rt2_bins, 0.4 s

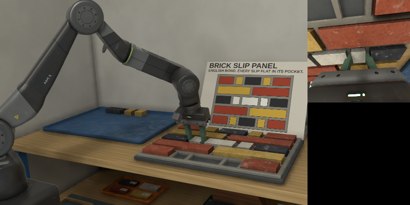R 543 -429 39, 31 0 -95, 1 100 0, 41. Base. Camera -540 -918 440, 83 51 -22, 51 -86 -6

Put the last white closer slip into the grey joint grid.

0 128 127 127 128 128 128 126 128 128 128
